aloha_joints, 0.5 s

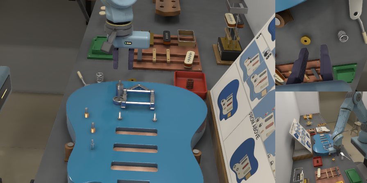R joints -18 34 8 117 -18 35 -65, 472 183 53, 0 0 -100, -100 2 0, 26. Torso joints 525. Base. Camera 525 -871 583, 0 87 -50, 100 2 4
[-0.306, 0.594, 0.146, 2.036, -0.319, 0.605, -1.140, 0.36, 0.525, 0.000, 0.000, 0.000]

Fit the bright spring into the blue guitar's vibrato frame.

[-0.375, 0.518, 0.143, 2.214, -0.294, 0.490, -1.025, 0.36, 0.525, 0.000, 0.000, 0.000]
